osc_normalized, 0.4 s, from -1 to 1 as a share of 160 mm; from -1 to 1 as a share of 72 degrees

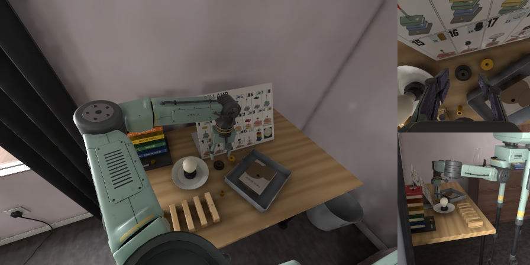R 608 -261 76, 0 0 -100, -26 -97 0, 62. Base. Head -20 44. Camera 233 -27 622, 68 -24 -70, -33 -94 0

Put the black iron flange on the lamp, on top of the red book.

[-0.073, 0.023, -0.224, -0.001, -0.006, -0.001, 0.38, 0.000, 0.000, 0.000, 0.000, 0.000]
